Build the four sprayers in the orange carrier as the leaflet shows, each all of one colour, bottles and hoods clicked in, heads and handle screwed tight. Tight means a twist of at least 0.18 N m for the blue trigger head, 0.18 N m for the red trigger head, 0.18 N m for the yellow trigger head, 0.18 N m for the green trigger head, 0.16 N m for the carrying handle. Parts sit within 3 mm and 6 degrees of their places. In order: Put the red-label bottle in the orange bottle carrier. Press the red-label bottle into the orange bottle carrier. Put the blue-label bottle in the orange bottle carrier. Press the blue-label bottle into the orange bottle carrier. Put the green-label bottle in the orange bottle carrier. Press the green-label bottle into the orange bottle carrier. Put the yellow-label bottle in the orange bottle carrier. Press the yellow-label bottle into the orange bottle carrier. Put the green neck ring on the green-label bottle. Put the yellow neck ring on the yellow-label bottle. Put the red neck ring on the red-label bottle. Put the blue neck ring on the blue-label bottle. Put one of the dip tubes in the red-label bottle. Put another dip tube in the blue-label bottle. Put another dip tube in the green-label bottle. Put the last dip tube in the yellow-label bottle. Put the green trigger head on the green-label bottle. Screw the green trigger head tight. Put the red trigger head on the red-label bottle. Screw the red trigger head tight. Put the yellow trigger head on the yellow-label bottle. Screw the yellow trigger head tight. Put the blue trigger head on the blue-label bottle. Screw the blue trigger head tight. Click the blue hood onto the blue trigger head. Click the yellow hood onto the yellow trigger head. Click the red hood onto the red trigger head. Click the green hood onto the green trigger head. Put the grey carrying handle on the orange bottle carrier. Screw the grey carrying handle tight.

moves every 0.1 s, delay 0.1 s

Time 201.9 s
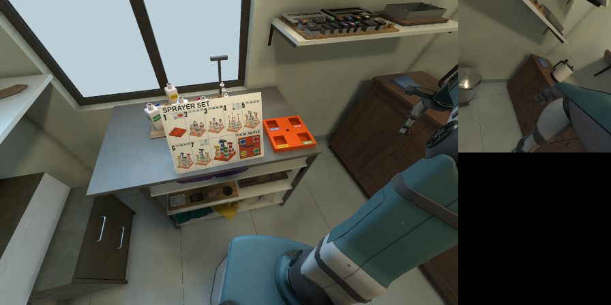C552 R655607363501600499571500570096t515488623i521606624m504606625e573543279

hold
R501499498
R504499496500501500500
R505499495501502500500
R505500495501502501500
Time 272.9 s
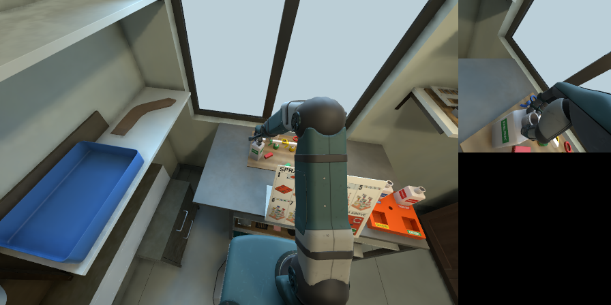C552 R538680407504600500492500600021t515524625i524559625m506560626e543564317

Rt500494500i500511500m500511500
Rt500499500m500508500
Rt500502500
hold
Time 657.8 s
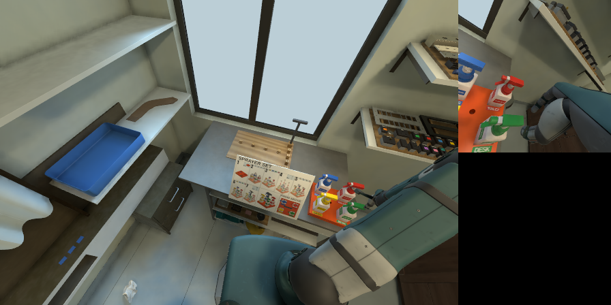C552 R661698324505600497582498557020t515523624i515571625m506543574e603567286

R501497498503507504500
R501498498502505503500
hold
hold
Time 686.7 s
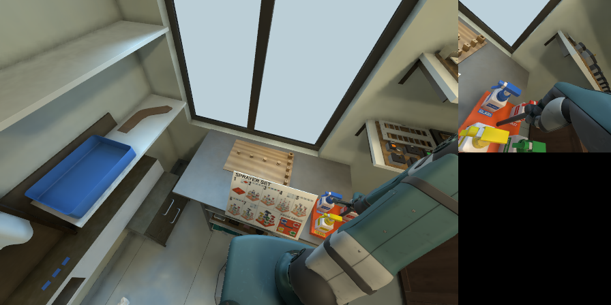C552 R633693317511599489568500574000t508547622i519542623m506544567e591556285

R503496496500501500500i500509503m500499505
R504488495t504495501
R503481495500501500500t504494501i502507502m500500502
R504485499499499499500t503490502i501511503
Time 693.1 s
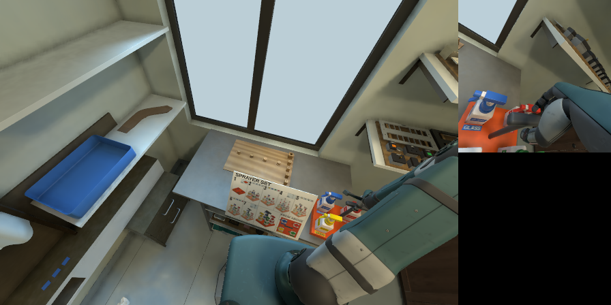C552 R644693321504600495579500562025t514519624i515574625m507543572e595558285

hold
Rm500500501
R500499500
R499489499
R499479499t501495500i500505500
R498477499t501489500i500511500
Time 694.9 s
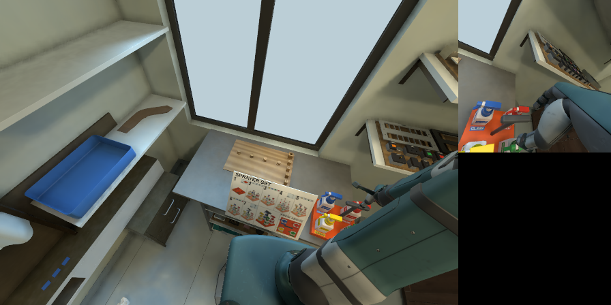C552 R636670316500600500583500555040t515509624i515584625m507544574e575542272

hold
hold
hold
hold
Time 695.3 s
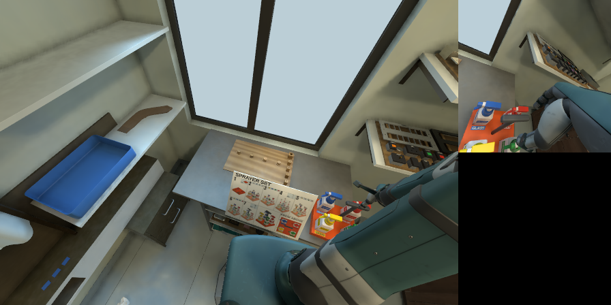C552 R635668316500600500583500555040t515509624i515584625m507544574e573541271

hold
hold
R500500500
hold
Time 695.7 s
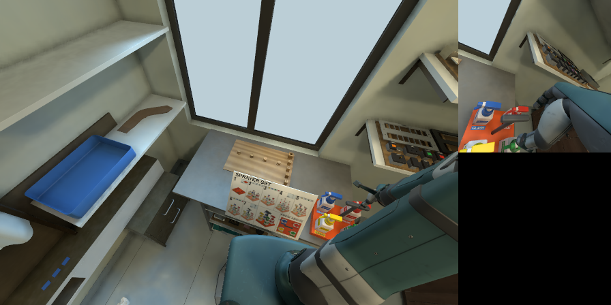C552 R635668316500600500583500555040t515509624i515584625m507544574e573541271

hold
hold
hold
hold
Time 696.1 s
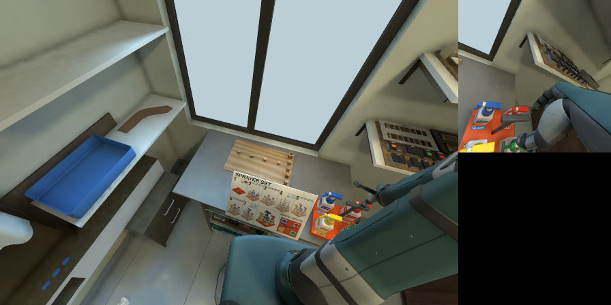C552 R635668316500600500583500555040t515509624i515584625m507544574e573541271

done
